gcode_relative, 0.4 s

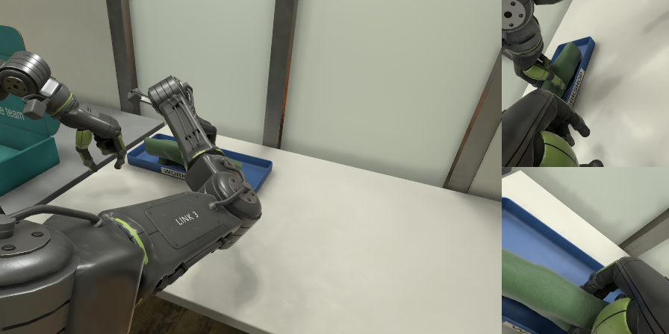R 614 24 53, 0 0 -100, 100 5 0, 19, tips 14 25 125, 24 60 126, 6 59 126, -10 41 65, -21 39 58. L 429 117 95, 0 0 -100, -74 67 0, 18, tips 15 -24 124, 15 -70 125, 7 -44 74, -10 -40 66, -21 -39 60. Base. Camera -17 -419 499, 78 35 -52, 44 -89 6

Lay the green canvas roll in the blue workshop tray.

T1 G91 G1 X19.3 Y2.2 Z-22.1 A0.0 B0.0 C0.0 S4.3
T2 G91 G1 X0.0 Y0.0 Z0.0 A0.0 B0.0 C0.0 S17.8
